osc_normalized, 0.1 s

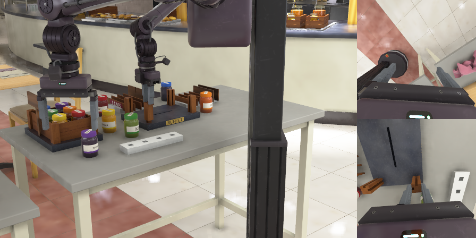R 319 -297 114, 0 0 -100, -68 73 0, 25. L 401 422 244, 0 0 -100, 100 -2 0, 110. Base. Camera 45 1484 586, 8 -95 -29, -100 -8 -2

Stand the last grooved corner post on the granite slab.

[0.020, -0.075, 0.014, 0.001, -0.001, 0.095, 0.67, -0.001, 0.003, -0.001, 0.000, 0.000, 0.000, -1.00, 0.000, 0.000, 0.000]
